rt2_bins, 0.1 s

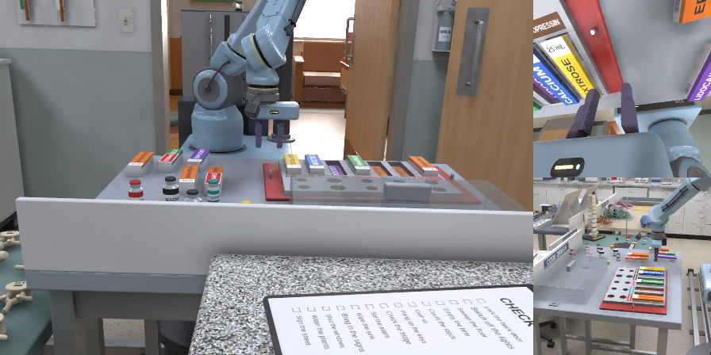R 412 130 931, 0 0 -100, 1 -100 0, 34. Base. Camera 1495 142 1189, -95 0 -30, -1 100 3

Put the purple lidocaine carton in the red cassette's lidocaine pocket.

0 124 111 129 128 128 127 136 128 128 128
